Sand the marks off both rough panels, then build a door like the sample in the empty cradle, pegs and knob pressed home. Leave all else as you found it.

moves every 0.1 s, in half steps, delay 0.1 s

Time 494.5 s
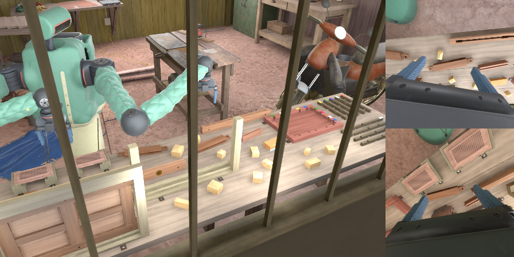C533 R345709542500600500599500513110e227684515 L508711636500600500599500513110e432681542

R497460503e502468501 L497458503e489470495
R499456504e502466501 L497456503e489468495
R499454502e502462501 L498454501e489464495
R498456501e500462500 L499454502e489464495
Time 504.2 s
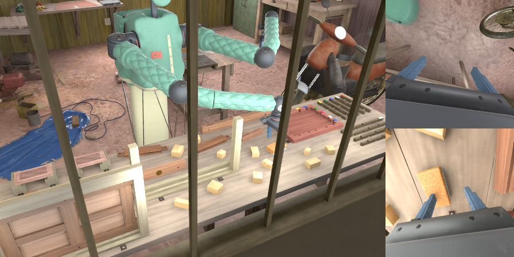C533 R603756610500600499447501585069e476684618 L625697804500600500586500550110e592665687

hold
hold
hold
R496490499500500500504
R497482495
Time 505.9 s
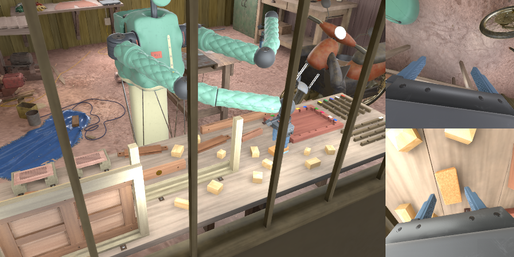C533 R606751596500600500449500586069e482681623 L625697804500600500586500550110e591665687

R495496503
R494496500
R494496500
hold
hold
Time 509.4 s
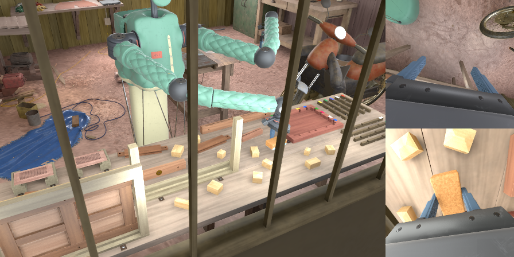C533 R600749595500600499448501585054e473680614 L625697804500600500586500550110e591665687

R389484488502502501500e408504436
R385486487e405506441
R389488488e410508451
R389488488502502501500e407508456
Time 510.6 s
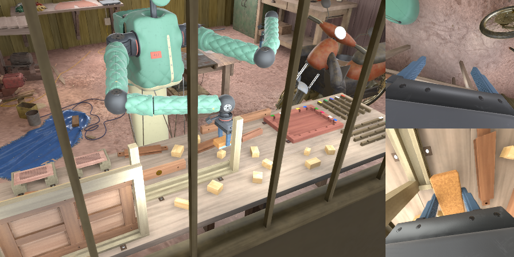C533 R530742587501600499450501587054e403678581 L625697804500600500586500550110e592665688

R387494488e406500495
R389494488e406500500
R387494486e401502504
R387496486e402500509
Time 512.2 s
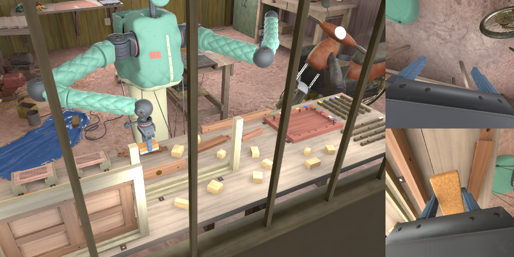C533 R435741575501600500453500588054e311670601 L624696804500600500586500550110e592665688

R391498489
R393500487499502502500
R391498489
R393498489500502500500
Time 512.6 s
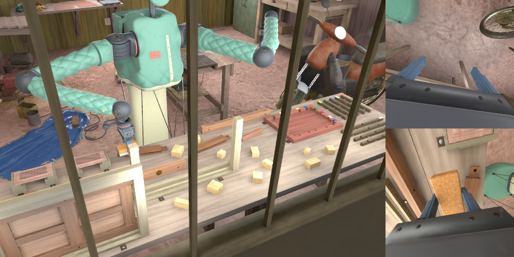C533 R411741572501600500454500589054e293667615 L624696804500600500586500550110e592665687

R391498489500502500500
R395498490
R393498489499502502500
R395500488500504500500
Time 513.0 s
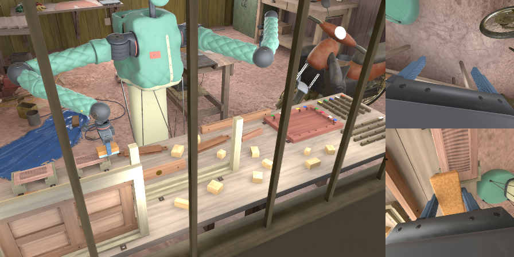C533 R387741569501600500454500589054e278663630 L624696804500600500586500550110e592665687

R407506489
R429512494499502502500
R457524498
R482532499
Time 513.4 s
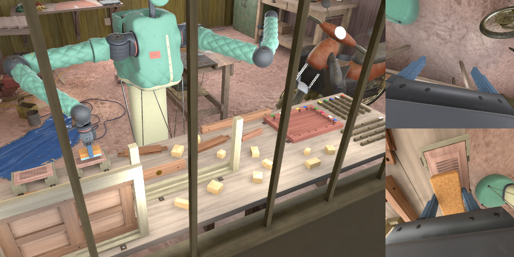C533 R367743566500600500456500590054e270660642 L624696804500600500586500551110e592665687

R496526501
R501516502
R501508504
hold
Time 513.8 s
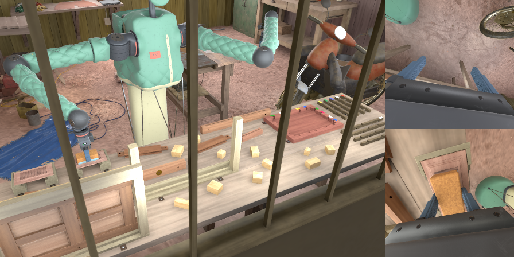C533 R365748566500600500456500590054e270660643 L624696804500600500586500550110e591665687

hold
hold
R500512506
R505516510
R536518525
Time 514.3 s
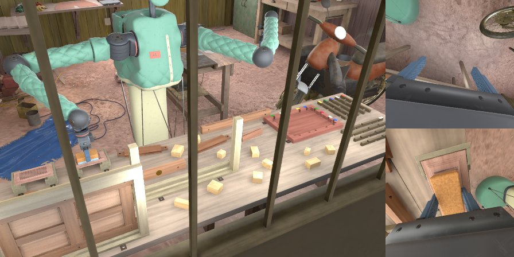C533 R365748566500600500457500590054e270660643 L624696804500600500586500550110e591665687

R560518536
R519518514501500498500
R455518483
R415516464
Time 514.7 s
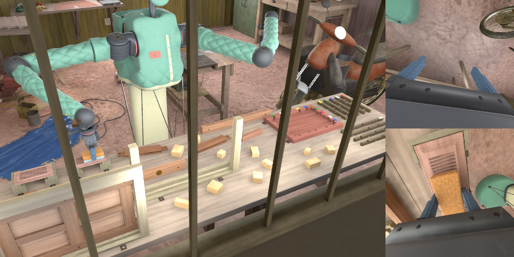C533 R369748569500600500457500590054e271661640 L625697804500600500586500550110e591665687

R415516464
R473516492
R543516525
R586516542
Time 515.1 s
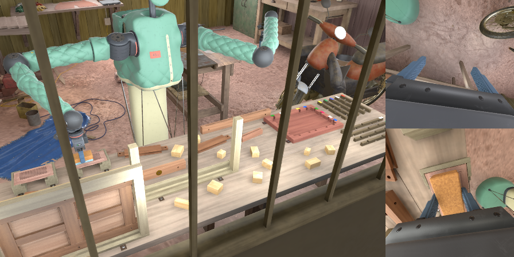C533 R360748564500600500457500590054e268659645 L624696804500600500586500551110e591665687

R582516541
R523516515
R453516484
R412516466
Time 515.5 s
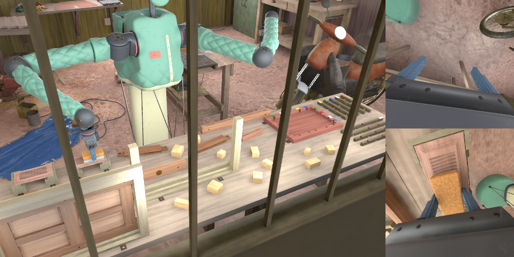C533 R369749568500600500457500590054e271661640 L625697804500600500586500550110e591665687

R414516466e487500521 Le493504494
R475516493e501508496
R545516524
R586516542
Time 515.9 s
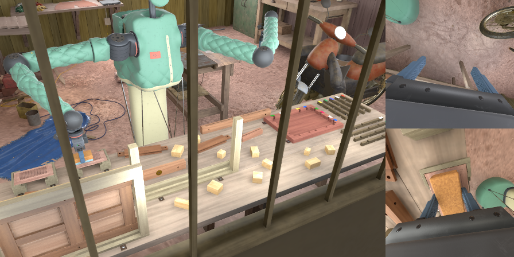C533 R360749564500600500457500590054e268659645 L624696804500600500586500551110e591665687

R584516541
R525516516
R455516485
R412516466
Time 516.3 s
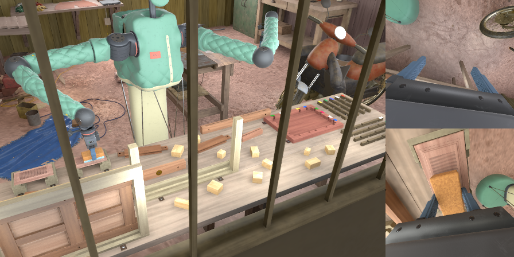C533 R370749568500600500457500590054e271661640 L625697804500600500586500550110e591665687

R412516466
R475516493
R545516524
R586516542
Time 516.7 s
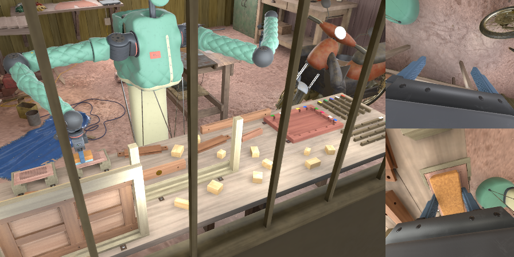C533 R360749564500600500457500590054e268659645 L624696804500600500586500551110e591665687

R581514543
R524514517
R455514485
R415514464
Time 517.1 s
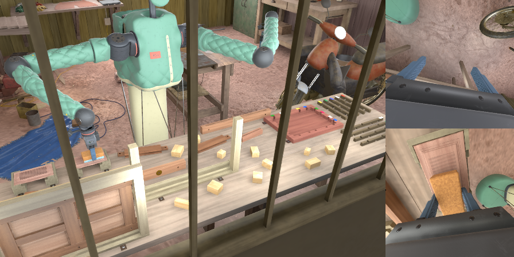C533 R369749569500600500457500590054e271661640 L625697804500600500586500550110e591665687

R416514465
R477514493
R545514524
R585514544
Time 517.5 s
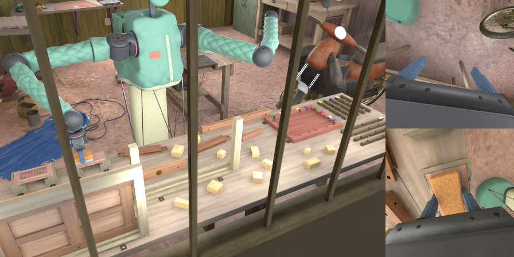C533 R360749564500600500457500590054e268658645 L624696804500600500586500551110e591665687

R581514543
R521514514
R455514483
R413514464
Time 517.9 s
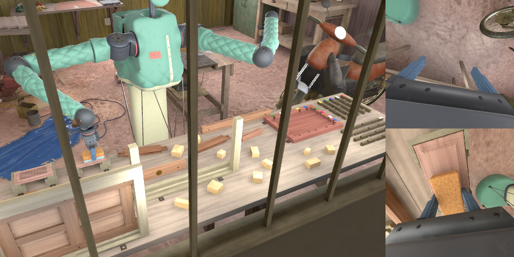C533 R369749568500600500457500590054e271661640 L625697804500600500586500550110e591665687

R416514467
R477514493
R547514524
R586514542
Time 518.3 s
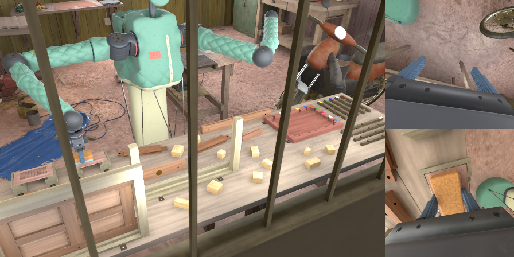C533 R360749564500600500457500590054e268658645 L624696804500600500586500551110e591665687

R585512544
R536500521
R484488497
R471486493
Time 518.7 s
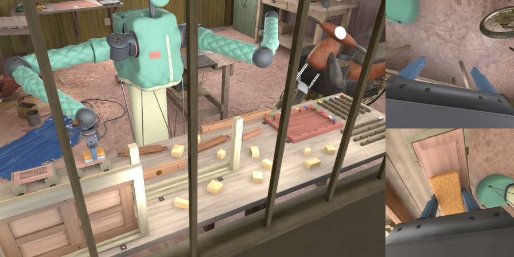C533 R371749569500600500457500590054e271661640 L625697803500600500586500550110e591665687

hold
R499494502
hold
hold
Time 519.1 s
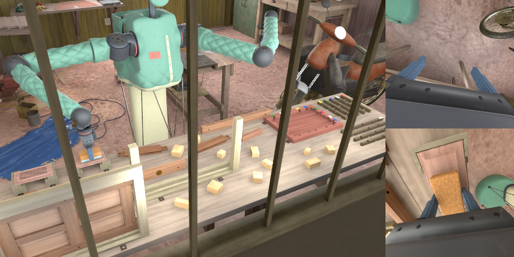C533 R368747568500600500457500590054e270660642 L624696804500600500586500551110e592665687

hold
R501498502
R503498503
hold
hold
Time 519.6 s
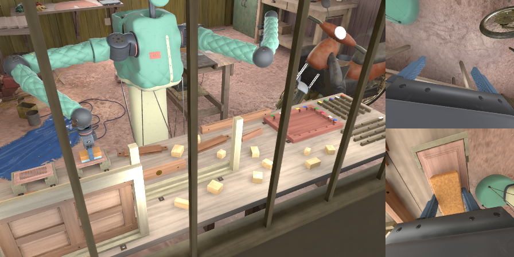C533 R368748568500600500457500590054e270660642 L624696804500600500586500550110e592665687

hold
R496490501
R485486495
R463484485
R439486474
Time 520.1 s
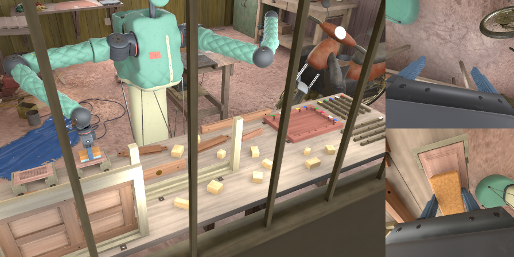C533 R367746568500600500457500590054e270659642 L624696804500600500586500550110e592665687

R419490464
R408494458
R404496457
R406496458
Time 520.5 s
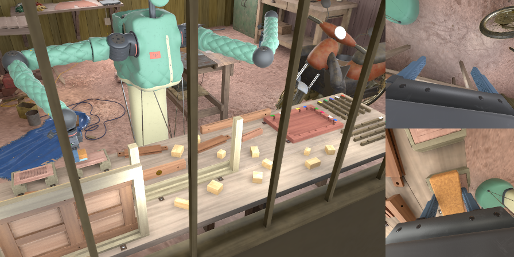C533 R351745560501600500457500590054e266655648 L624696804500600500586500550110e592665687

R402496457
R402496457
R404496457
R407496460e501508496
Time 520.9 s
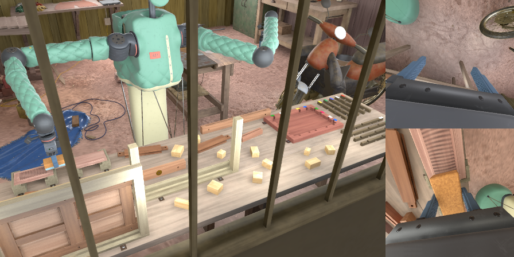C533 R330745550501600500457500590054e264653652 L624696804500600500586500550110e592665687

R418500466e502514494
R430506469
R456514481
R481518494
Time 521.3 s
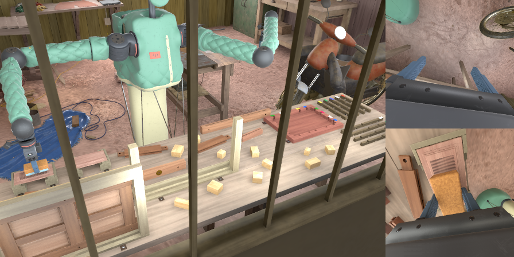C533 R311746541501600500457500590054e264653653 L624696804500600500586500550110e592665687

R494516500
R505510504
R536508519
R560508530
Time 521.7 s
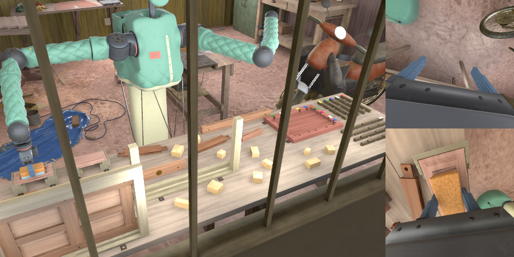C533 R309749540500600500457500590054e264654652 L625696804500600500586500550110e592665687

R517508511
R456510481
R419510464
R420508466
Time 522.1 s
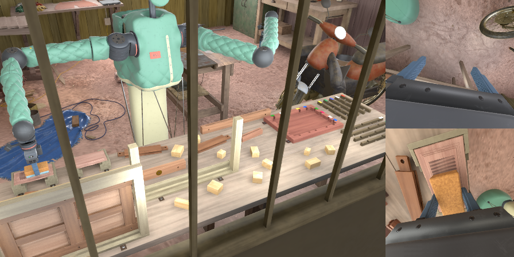C533 R311749541500600500457500590054e264654652 L625697804500600500586500550110e591665687

R482508497
R546508526
R585508544
R586508542
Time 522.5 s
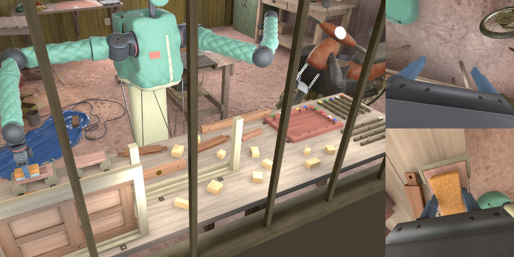C533 R306749539500600500457500590054e264653652 L624696804500600500586500550110e591665687

R525508514
R454508480
R415508464
R422508467
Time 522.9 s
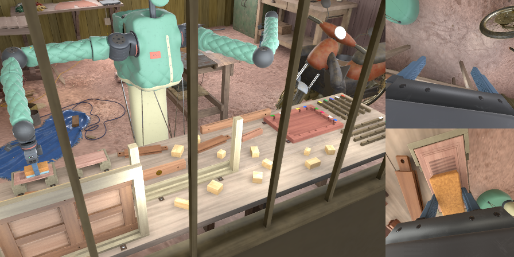C533 R311749541500600500457500590054e264653652 L625697804500600500586500550110e591665687

R481508494
R550508527
R587508544e502512492
R584508541
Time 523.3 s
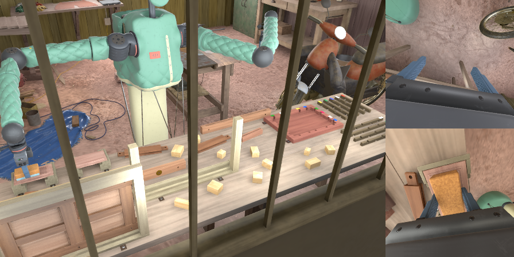C533 R306749539500600500457500590054e265653652 L624696804500600500586500550110e591665687

R523508513
R453508482
R416508465
R422508467
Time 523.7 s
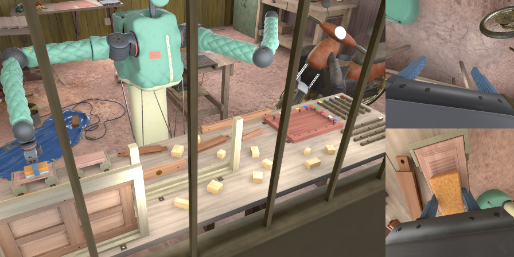C533 R311749541500600500457500590054e264654652 L625697804500600500586500550110e591665687

R481508494
R550508527
R589508545
R586508542
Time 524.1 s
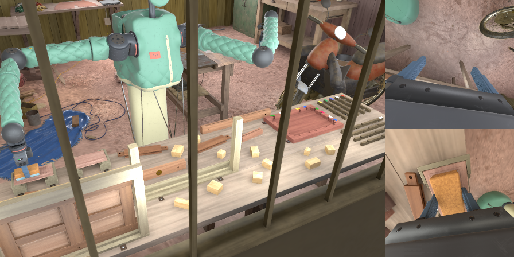C533 R306749539500600500457500590054e264653652 L624696804500600500586500550110e591665687

R519508512
R454508480
R417508463
R422508467
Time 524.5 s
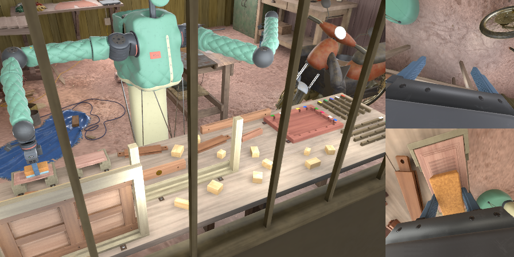C533 R311749541500600500457500590054e264653652 L625697804500600500586500550110e591665687

R482508497
R550508527
R587508544e502512492
R582508541
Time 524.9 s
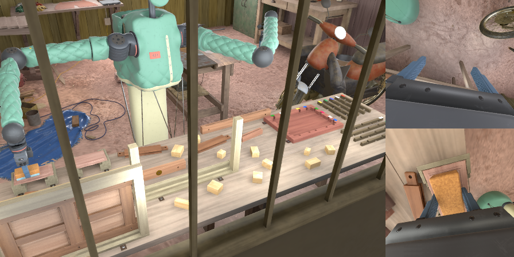C533 R306749539500600500457500590054e265653652 L624696804500600500586500550110e591665687

R521508513
R454508480
R417508463
R422508467
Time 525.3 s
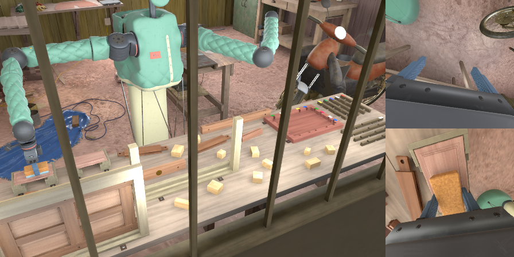C533 R311749541500600500457500590054e264654652 L625697804500600500586500550110e591665687

R481508494
R550508527
R587508544
R589506545
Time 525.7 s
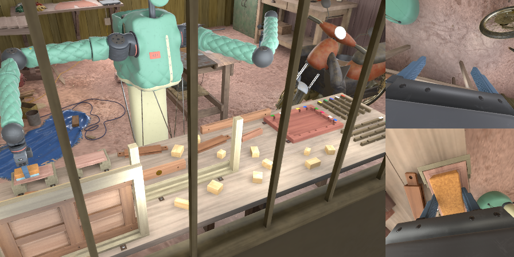C533 R306749538500600500457500590054e264653652 L624696804500600500586500550110e591665687

R536494519
R485482495
R472480490
hold
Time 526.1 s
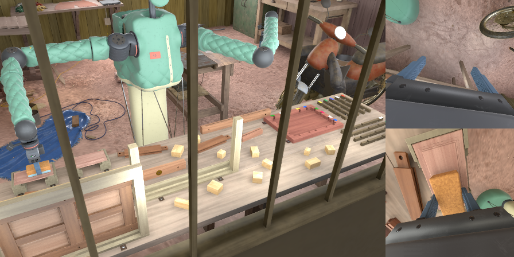C533 R314748542500600500457500590054e264653652 L625696804500600500586500550110e591665687

hold
hold
hold
hold
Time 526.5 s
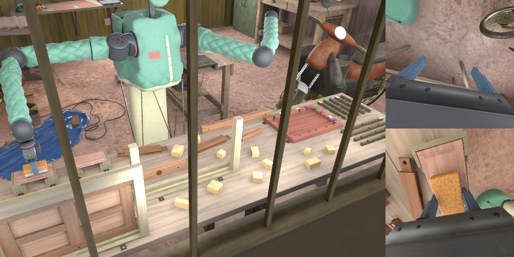C533 R312747542500600500457500590054e264652653 L624696804500600500586500550110e592665687

R507490504
R521482506
R547478512
R572480517500498500500
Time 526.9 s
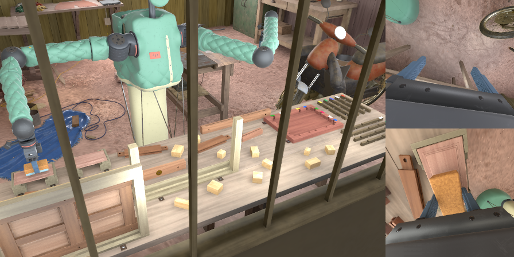C533 R314745542500600500457500590054e264652653 L624696804500600500586500550110e592665687

R593486523
R603494524
R610498524500498500500
R608496523
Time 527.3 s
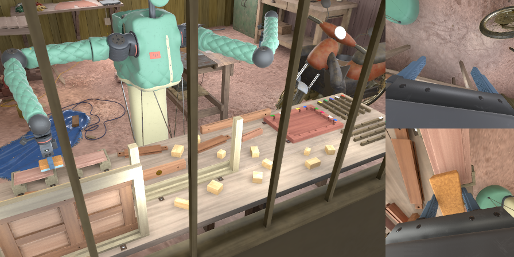C533 R333743546500600500456500590054e266654649 L624696804500600500586500550110e592665687

R609496526
R607496525
R605496525500498500500
R609496526
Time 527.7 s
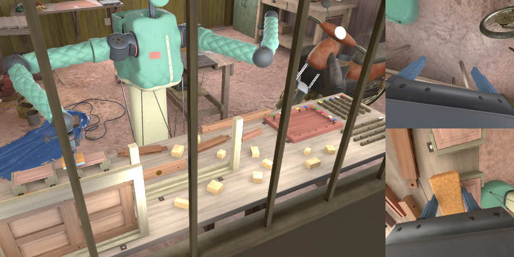C533 R356743551500600500455500589054e271660641 L624696804500600500586500550110e592665687

R607496525e543534440
R608496523e547532441
R614494525501498498500e557532433
R607498525e561536435
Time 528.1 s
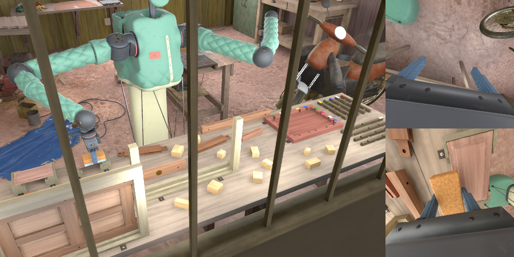C533 R380743556500600500454500589054e279666630 L624696804500600500586500550110e592665687

R607496525
R605496525
R610494524
R605496525500498500500
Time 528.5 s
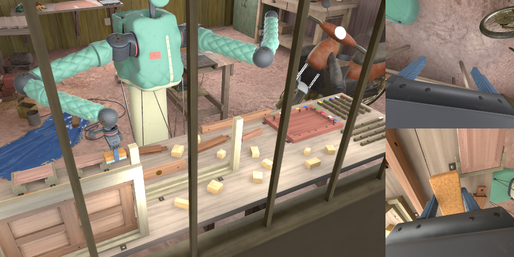C533 R404743561500600500454500589054e291673617 L624696804500600500586500550110e592665687

R609496526
R607496525
R609498526e592530442
R607498525e595526445
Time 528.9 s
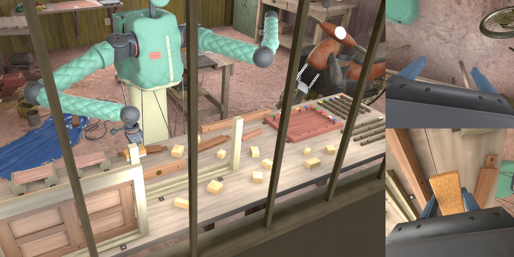C533 R427743566500600501453500588054e307681605 L624696804500600500586500550110e592665687

R608496523498498499500
R610496524
R605498525
R607498525
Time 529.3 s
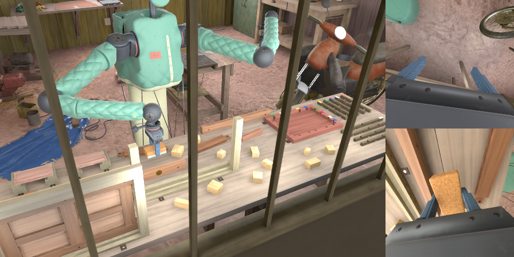C533 R450743570500600500452500588054e326686595 L625696804500600500586500550110e592665687

R605498525e606520465
R607498525
R606498523500498500500
R604498522
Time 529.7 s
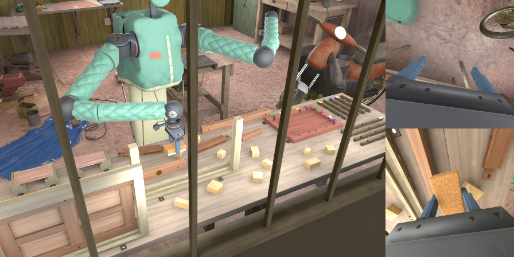C533 R474743576500600500452500588054e348690588 L625697804500600500586500550110e592665688

R603498524
R605498525e612512487
R606498523e613508492
R604498522499498498500e613510498
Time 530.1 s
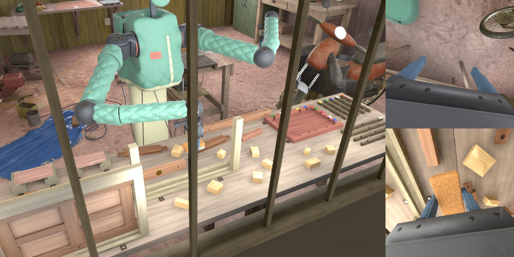C533 R498744581500600500451499587054e372694584 L625697804500600500586500550110e592665688

R603498524e614510502
R603500524e617508507
R602500522
R606498523
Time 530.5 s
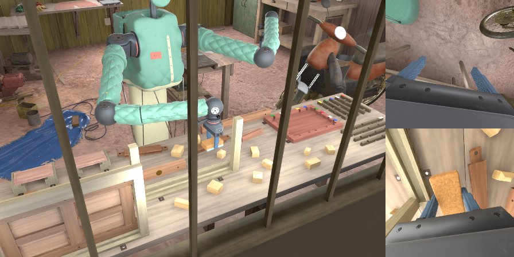C533 R521744585500600500451500587054e394694584 L625697804500600500586500550110e592665688

R601500524
R603498524500498500500
R602498522e616496530
R604500522e616494536
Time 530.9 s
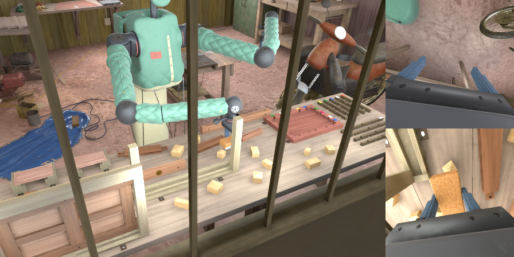C533 R545745590500600500450499587054e418695588 L625697804500600500586500550110e592665687

R604502522499500498500e615496542
R605502525499498498500e617494549
R603502524
R604502522
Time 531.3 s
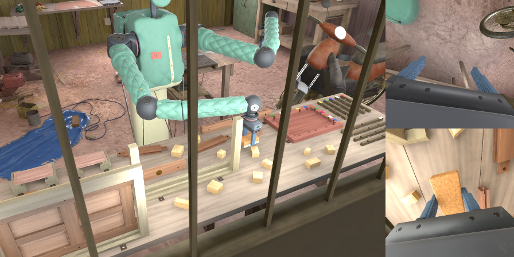C533 R568746595500600500449499586054e441693596 L625697804500600500586500550110e592665687

R604506522499498498500
R600508521
R594516521
R580524519498498499500e611488591
